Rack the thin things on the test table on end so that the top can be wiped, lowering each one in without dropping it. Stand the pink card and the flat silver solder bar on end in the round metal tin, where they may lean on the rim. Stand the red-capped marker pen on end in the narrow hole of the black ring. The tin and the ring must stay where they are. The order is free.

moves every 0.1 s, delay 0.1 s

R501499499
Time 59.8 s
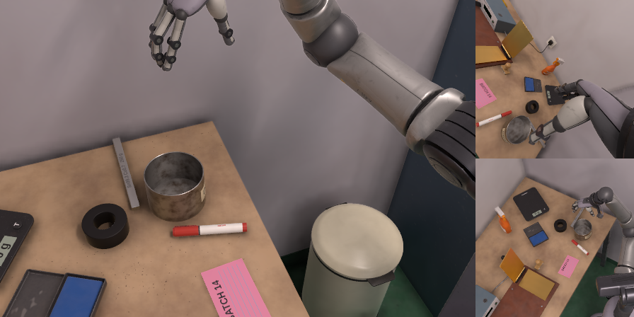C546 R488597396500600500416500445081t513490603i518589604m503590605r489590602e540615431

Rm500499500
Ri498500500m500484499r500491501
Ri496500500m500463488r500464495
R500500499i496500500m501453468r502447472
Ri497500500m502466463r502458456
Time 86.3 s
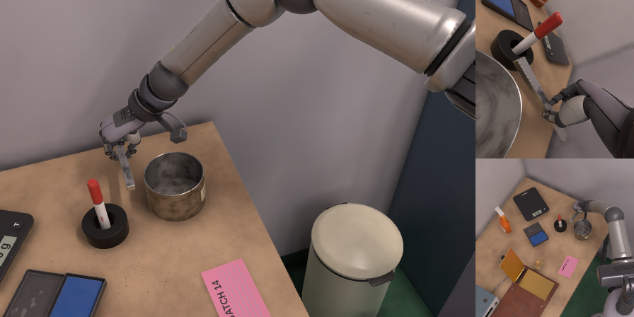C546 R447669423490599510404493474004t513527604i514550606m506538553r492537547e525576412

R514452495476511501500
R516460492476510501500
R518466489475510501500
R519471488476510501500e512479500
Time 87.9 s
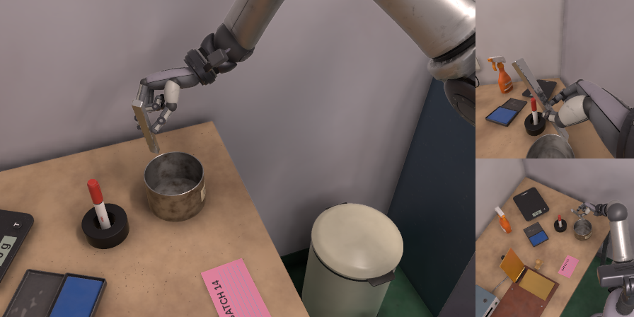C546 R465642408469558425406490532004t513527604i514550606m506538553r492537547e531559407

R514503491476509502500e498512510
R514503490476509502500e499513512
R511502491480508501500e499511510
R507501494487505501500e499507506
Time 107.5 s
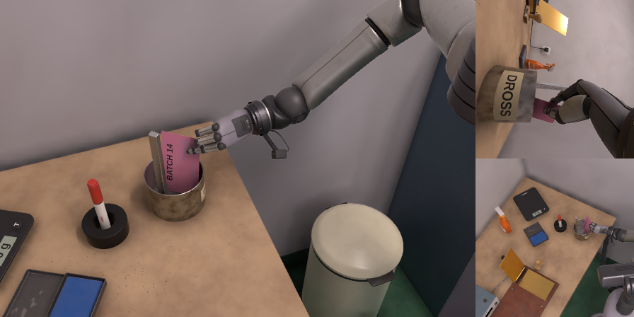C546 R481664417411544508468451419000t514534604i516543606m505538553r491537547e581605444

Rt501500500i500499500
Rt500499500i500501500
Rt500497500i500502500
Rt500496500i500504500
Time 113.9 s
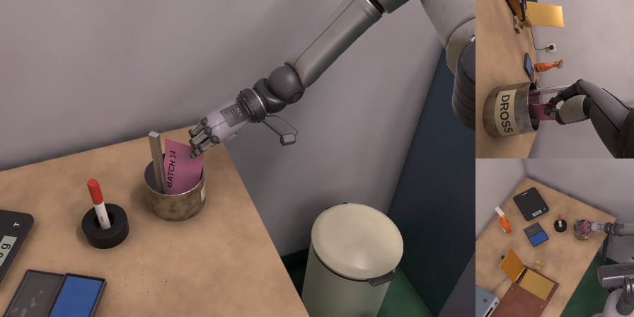C546 R482661414434575505448459425000t513533604i517542605m505537555r492534549e575588444

R499493497510500493500
hold
R500499499
Rt504512496m500501499r499501499
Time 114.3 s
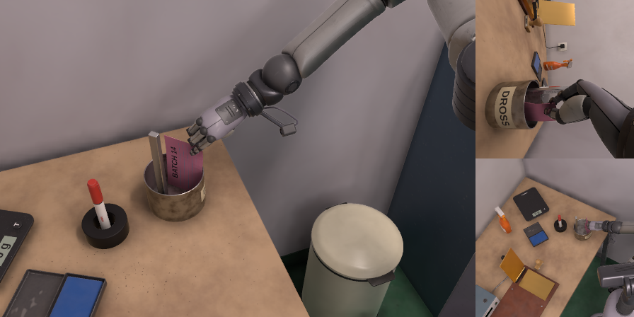C546 R482660413438578512446469422000t513534604i517543605m505537553r492535548e577587444

hold
hold
R500498502496501501500
R500498505491501502500t505512495
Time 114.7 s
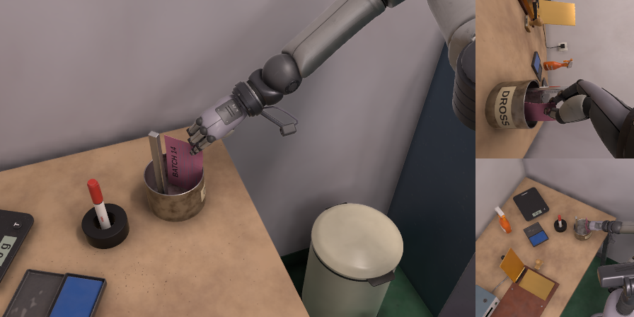C546 R482660414438578511446468422000t513534604i517543605m505538553r491536547e577586444

R500498508487502503500
R500500508486501504500
R500500506489501503500
hold
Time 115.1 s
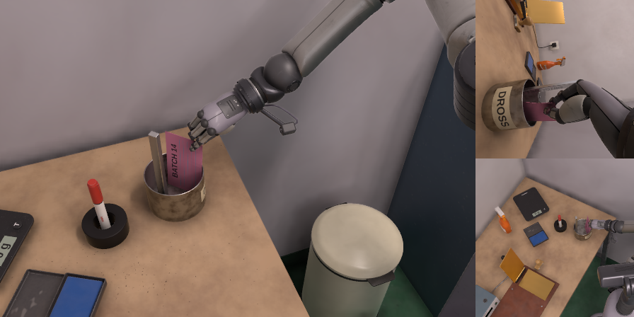C546 R482660416435576502446456428000t514534604i517543605m505538553r491536547e574584443

hold
hold
hold
R499501500
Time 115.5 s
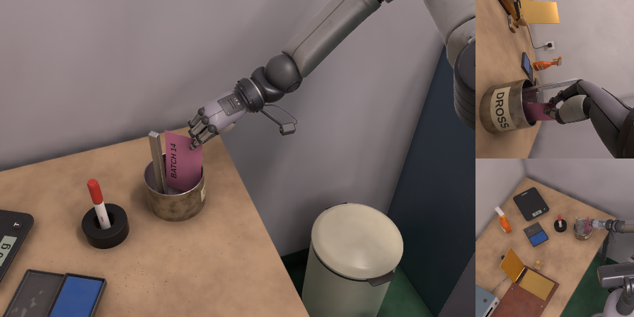C546 R482660416435576500446454430000t514534604i517543605m505538553r491536547e573584443

R498501500
hold
hold
R499500499
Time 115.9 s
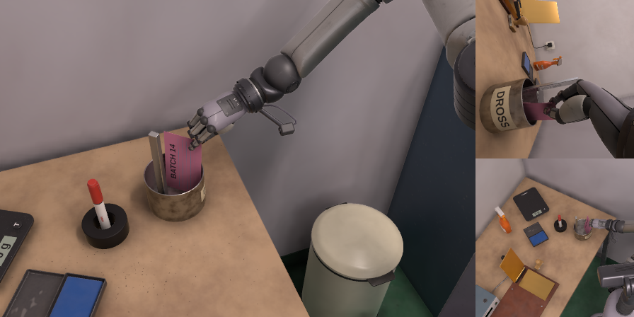C546 R482660417435576500446454430000t514534604i517543605m505538553r491536547e573584443

hold
hold
R500500499
Rt503506498i499493497
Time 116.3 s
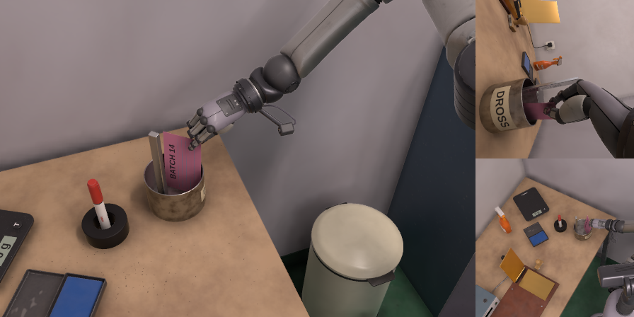C546 R482660417435576500446454430000t514534604i517543605m505538553r491536547e573584443

Rt500500501i500499500
Rt500499500i500501500
Rt500498500i501502500
Rt500497499i500503499
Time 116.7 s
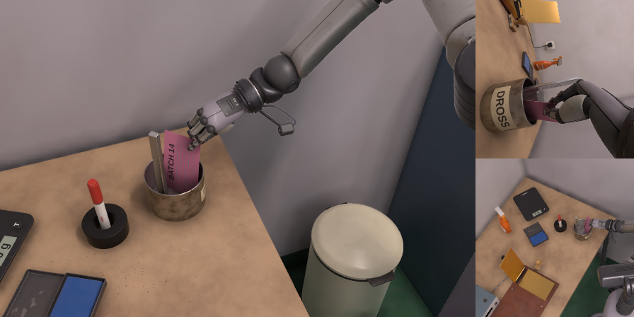C546 R482660417435576500446454430000t513531605i517543606m505538553r491536547e573584443

Rt500492499i500512499m500499502r500499502
Rt500490500i498514499m500500505r500498505
Rt500494500i498510500m500500505r501498505
Rt499497500i497504500m500500505r500499505
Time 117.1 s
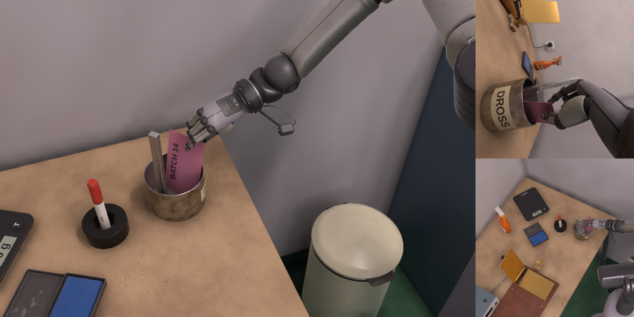C546 R482660417435576500446454430012t513522604i515556605m505538557r491534551e573584443

Rm500500504r500500504
Ri498500500m500499504r500500503
hold
hold
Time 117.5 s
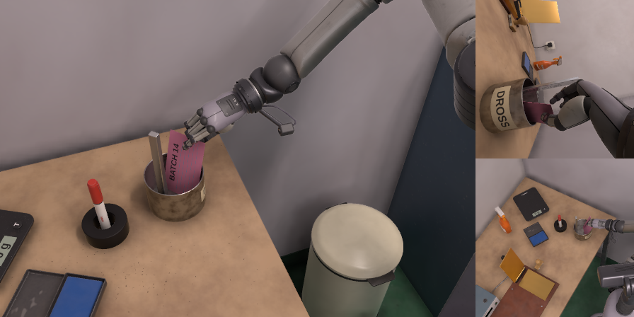C546 R481660417435576500446454430012t512522604i513557605m505537562r491534555e573584443

Rm500500501
hold
hold
hold
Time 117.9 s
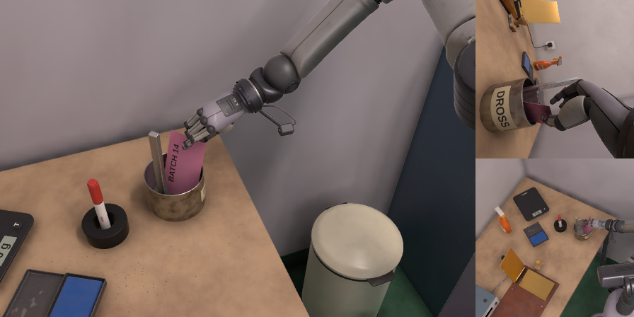C546 R482660417435576500446454430012t512522604i513557605m505536562r492534555e573584443

R501500501
R502500502
R502500502
hold
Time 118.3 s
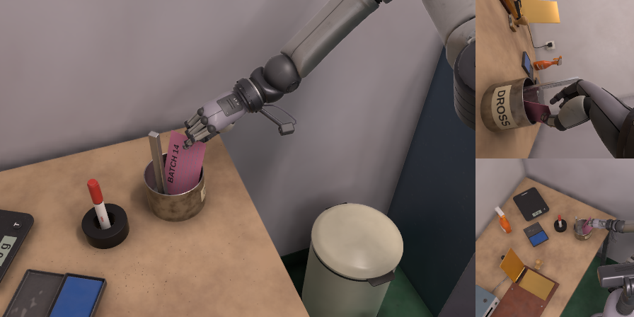C546 R482660417435576500446454429012t512522604i513557605m505536562r492534555e573584443

R501499500
hold
hold
hold
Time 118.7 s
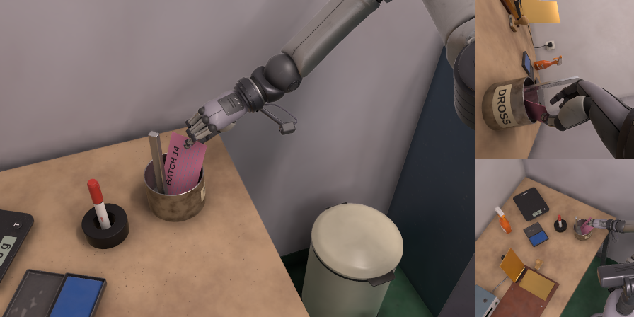C546 R482660418435576500446454430012t512522604i513557605m505536562r492534555e573584443

R500503496499499502500
R500506494499498504500
R499508491498497506500
R499510490498497506500
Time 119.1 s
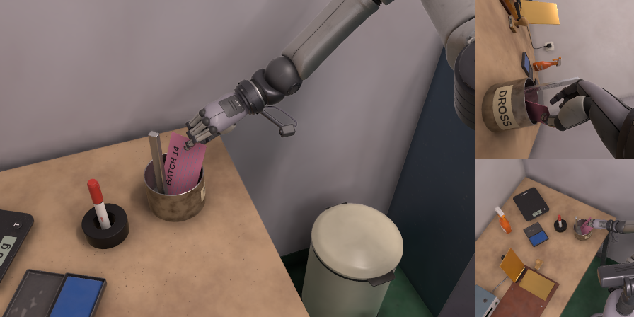C546 R482662416432574498449451429012t512522604i513557605m505536562r492534555e572586443

R499510490497497506500
R500509491498497506500
R500506493
hold
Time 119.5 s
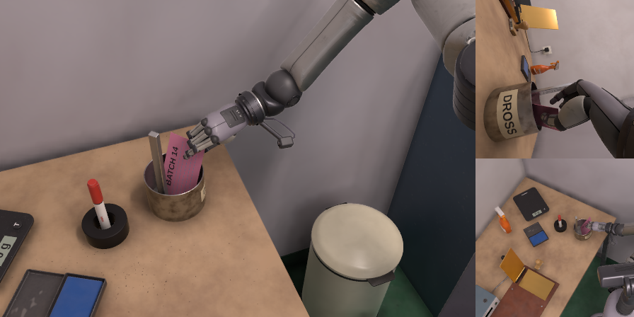C546 R482665414428569494454446429012t512522604i513557605m505536562r492534555e569589443

hold
hold
hold
R501495500505500496500
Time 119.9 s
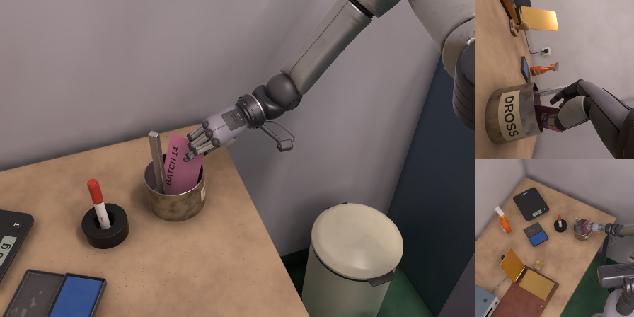C546 R482665413428569494455446429012t512522604i513557605m505536562r492534555e569590443

R502491501510500493500
R502491501
R502494500506500496500
hold
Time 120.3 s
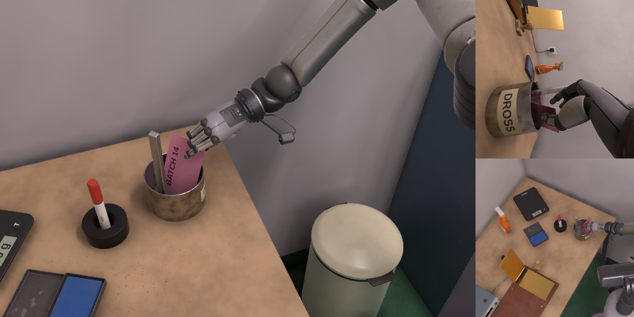C546 R482663414432573499452454425012t512522604i513557605m505536562r492534555e571587443

hold
hold
R500499499
Rt500504500i500496500
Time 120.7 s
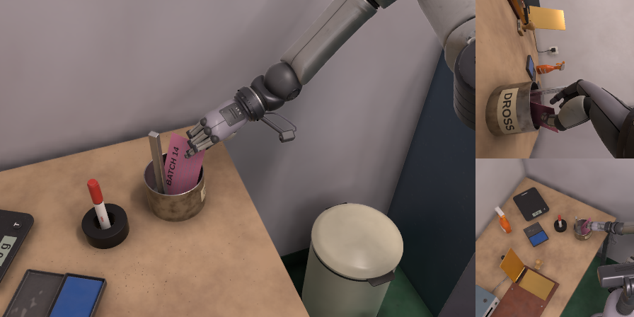C546 R482663414432574500452456425012t512522604i513557605m505536562r492534555e572586443

hold
Ri500496500
Rt500503500i500495500
hold
